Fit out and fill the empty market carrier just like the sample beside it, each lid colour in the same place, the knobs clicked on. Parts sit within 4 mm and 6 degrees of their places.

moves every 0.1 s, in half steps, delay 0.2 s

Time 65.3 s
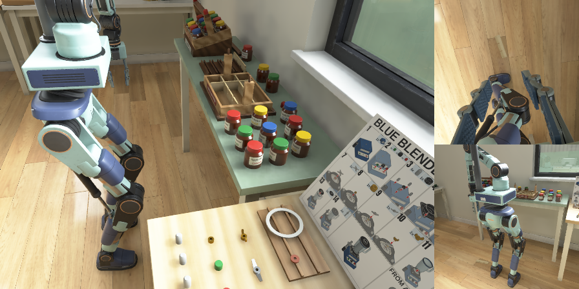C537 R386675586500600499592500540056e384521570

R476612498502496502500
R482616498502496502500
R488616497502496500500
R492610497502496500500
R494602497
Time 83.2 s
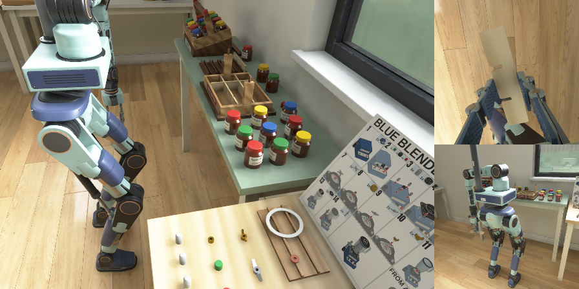C537 R377725584500600500590500544039e381568578

R500426504
R501408506500514500500
R502404504498530498500
R505402506498542500500
R507404505498550500500
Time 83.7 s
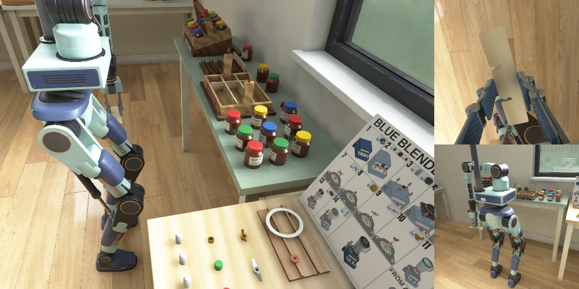C537 R378704586500600501595500531039e381548578

R510406503498556500500
R510410503498558500500
R513416505500560500500
R515420505500560500500
R516426502498558500500
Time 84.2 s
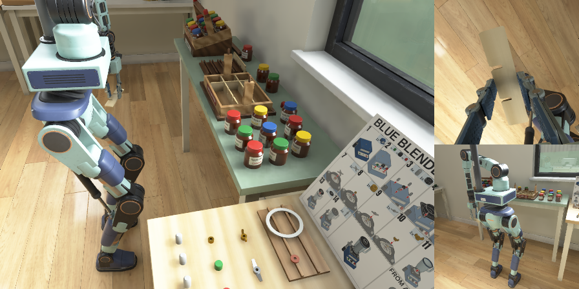C537 R380681587500600501599501484039e379524571

R518428502498558500500
R520432502498558500500e456452458
R522434502498558500500
R526436501500558498500
R530440501500558498500
